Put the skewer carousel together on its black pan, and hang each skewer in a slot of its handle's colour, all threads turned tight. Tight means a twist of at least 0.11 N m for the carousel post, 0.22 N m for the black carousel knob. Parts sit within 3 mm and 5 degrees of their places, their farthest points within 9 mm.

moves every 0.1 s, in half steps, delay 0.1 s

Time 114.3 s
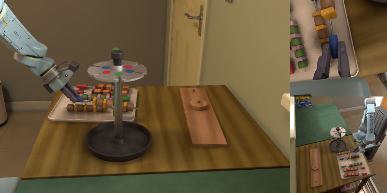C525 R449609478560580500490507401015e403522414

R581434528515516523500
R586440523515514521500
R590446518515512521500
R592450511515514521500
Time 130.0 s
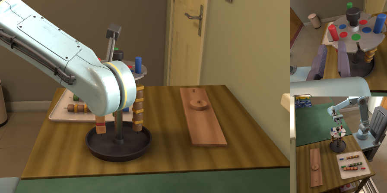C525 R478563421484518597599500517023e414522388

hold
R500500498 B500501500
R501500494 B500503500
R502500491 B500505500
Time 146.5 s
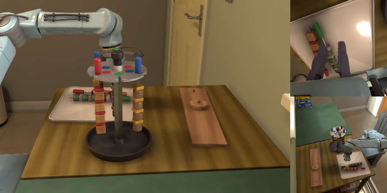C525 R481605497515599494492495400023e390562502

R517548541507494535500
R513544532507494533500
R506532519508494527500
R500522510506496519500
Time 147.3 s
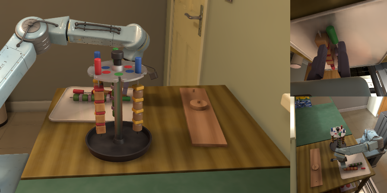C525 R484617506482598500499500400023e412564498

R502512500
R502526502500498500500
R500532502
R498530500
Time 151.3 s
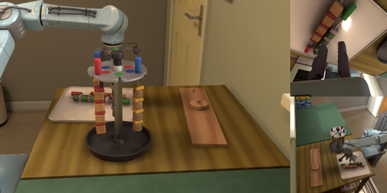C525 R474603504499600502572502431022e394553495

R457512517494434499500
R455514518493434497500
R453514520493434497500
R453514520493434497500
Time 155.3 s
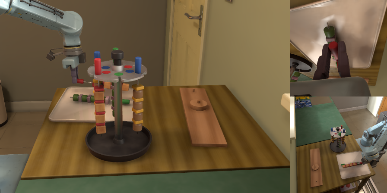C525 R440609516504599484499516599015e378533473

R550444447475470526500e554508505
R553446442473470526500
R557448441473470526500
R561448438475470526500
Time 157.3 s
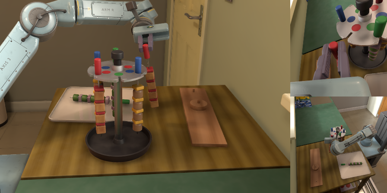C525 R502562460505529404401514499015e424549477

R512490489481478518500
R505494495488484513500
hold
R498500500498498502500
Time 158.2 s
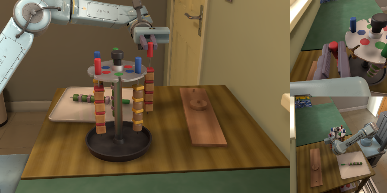C525 R504560457517517403402500483015e421545475

R471506477
R468506472
R473506477
R476506481
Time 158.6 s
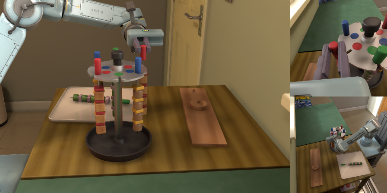C525 R499561452517517403402500482015e416541472

R478504482
R483502485
R488502492
R493502497
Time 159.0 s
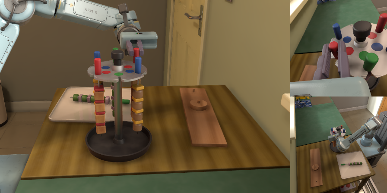C525 R494562449517517403402500483015e412537468

hold
hold
hold
R500504498
R500508498500500500510
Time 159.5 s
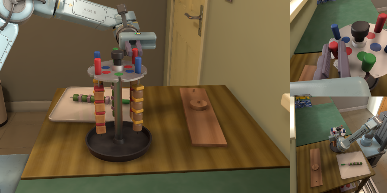C525 R494562449517517403402500483015e412536468

R500506498500500500508
hold
hold
R500500502
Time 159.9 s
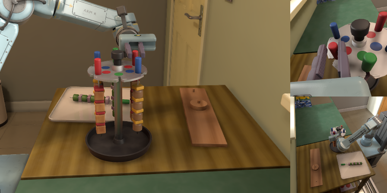C525 R494563448517517403402500483023e412536468

R497500505
R494498509
R491492524
R492490539501502496500
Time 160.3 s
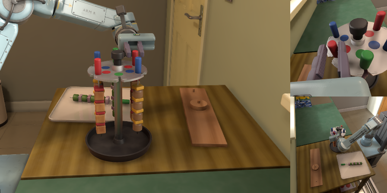C525 R493563450517518403402500483023e411536468

R494492548512506479500
R493498555523510463500
R495504554528514459500
R497512554531516461500
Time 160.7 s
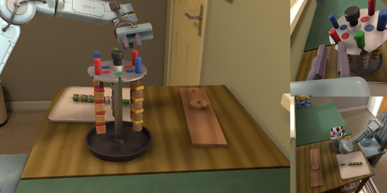C525 R491562461516526405403520489023e411539472

R500520547533516464500
R498526541535518470500
R500534539534520475500
R500540539532520479500
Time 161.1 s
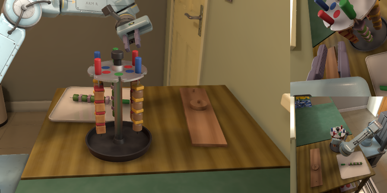C525 R491566471513546412411544510023e414542475

R500546539533520483500
R500548537534520487500
R497552535533522493500
R497554535532524495500
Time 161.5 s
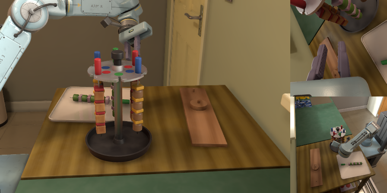C525 R491577480506566425420548535023e418544475

R497556535531526500500
R497556535529526502500
R495554534528528506500
R495552534524530509500
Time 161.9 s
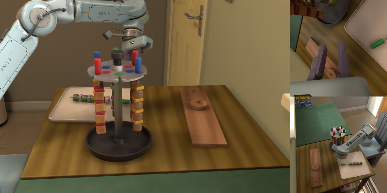C525 R490589487493581441429537560023e424547474

R497550533522530510500
R496544531521530512500
R496540527517532515500
R497540527515534515500
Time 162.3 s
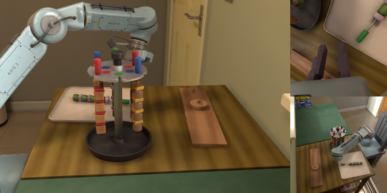C525 R489599495473587459443520580023e431552474

R497536527513534516500
R497532525512534518500
R497530523510536518500
R496528521508536519500
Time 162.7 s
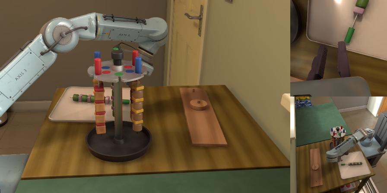C525 R488607500454586477464506593023e439558474

R495526517506536519500
R495524515504536520500
R495522513502538520500
R494518511500538518500e520508486
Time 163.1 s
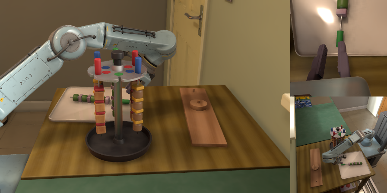C525 R487613504438578496491499600023e444564473

R495516507499530515500e516500480
R496510503499522513500e510502490
R498506502499512506500e504502497
R500502500500504502500
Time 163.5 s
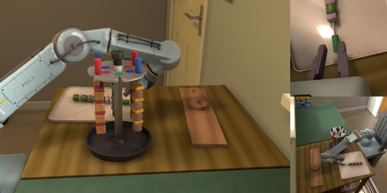C525 R486616506430571509512500599023e448565471

hold
hold
R498514500
R496528501500502500500
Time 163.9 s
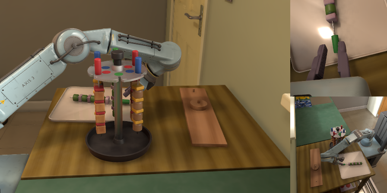C525 R486616506430571510513500599023e448565470

R494534501
R494530501
R494524499
R496516499500500498494
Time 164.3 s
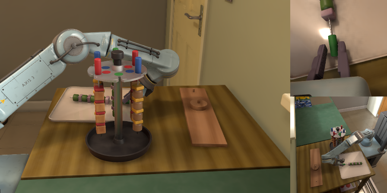C525 R485623506430570510514500599023e447566473

R496508499
R498502498500500500477
hold
hold
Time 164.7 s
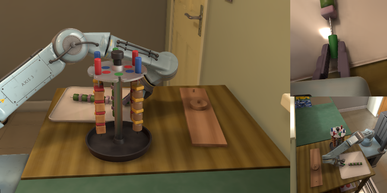C525 R484624505430571510514500599016e446566474

R500500500
R500498500
R500488500
R500474498500498500500
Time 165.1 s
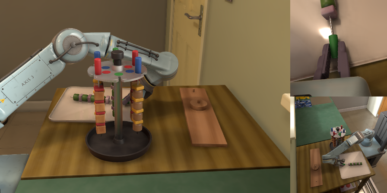C525 R484624505430571510514500599015e446566474

R498454498503496495500
R493438497506492489500
R474424491510488480500e443434493
R452418485513484473500
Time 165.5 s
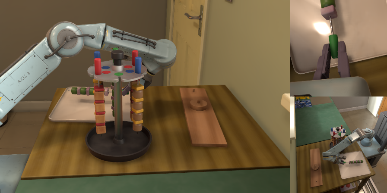C525 R483613505435575509510496599015e443560471

R436422479513482473500
R432430469511482473500
R430438459511484475500
R429438453511484475500
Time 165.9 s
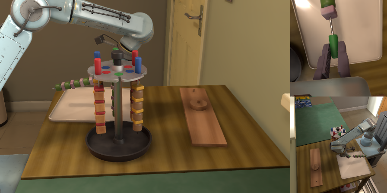C525 R469597499450586510495485599015e423541466

R434440446512484477500
R439444441512486477500
R443446432512486477500
R452446426510484478500
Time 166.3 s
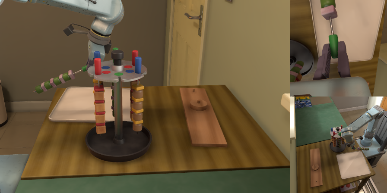C525 R455584487466593514480478596015e402524448

R461448420509484476500
R470450416511484475500
R481452410512484477500
R493456406512484477500
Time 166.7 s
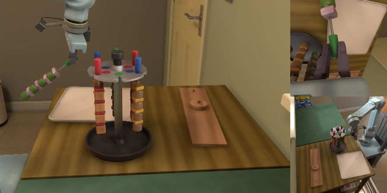C525 R447573468482596519464475590015e387517422

R507460405511484475500e459506400
R517464405511484475500
R531468404513484475500
R542474407513484473500
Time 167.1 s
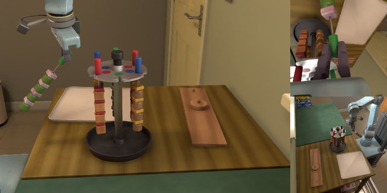C525 R450565447497596527449476583015e378518401

R553480411513484473500
R563486418513484473500e505508464
R572494426513484473500e518508470
R581498430514482470500e529508472
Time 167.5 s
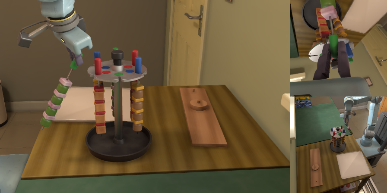C525 R462561428513592537435480573015e376521391

R586504443515480466500e539512461
R587508457517480464500e545520442
R577508478517480466500e543530432
R561508498517480466500
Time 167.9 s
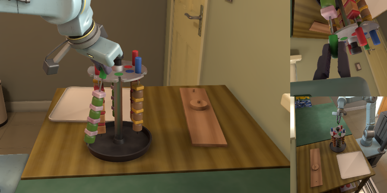C525 R480562417528581551421490560015e384524382

R535504511513484473500
R515498513508490482500
R502496512504494491500
hold
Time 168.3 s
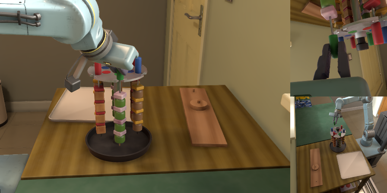C525 R487563418535571561414500551015e390529370

hold
R500498502
R501500504
R497502517
R494506532
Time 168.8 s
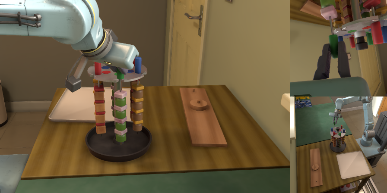C525 R487563419535571561413500550015e390530370

R493506536
R494506530
R496504521
R497504517
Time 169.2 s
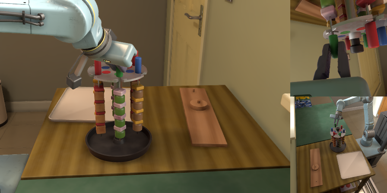C525 R486564425535571561414500550015e389528372

R498502511
hold
hold
hold
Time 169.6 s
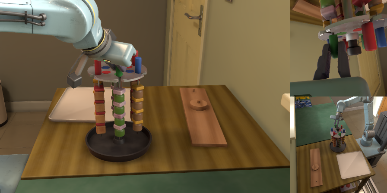C525 R486565428535571561413500550015e390528373

R500504498
R500508498500500500510
R500508500500500500508
hold
hold
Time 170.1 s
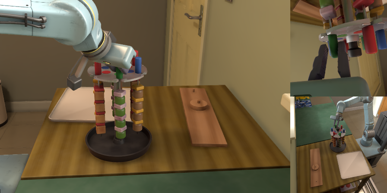C525 R486566428535571561413500550023e390528373

hold
R496496499
R491490496
R487480486
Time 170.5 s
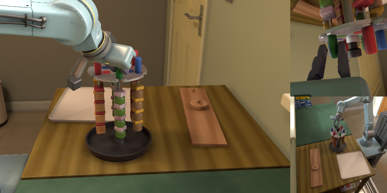C525 R485566428535571561413500550023e389528373

R487468476
R484460473
R484456471
R482456471
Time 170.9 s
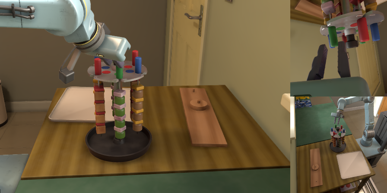C525 R482559423536571561414500550023e385528372

R482456471500500500540
R484460473500500500540
R487466478500500500540
R493482487500500500540
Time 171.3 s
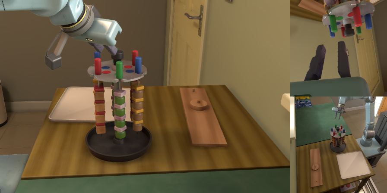C525 R478550417536571561414500550031e381528371

R497494496500500500528
hold
hold
hold
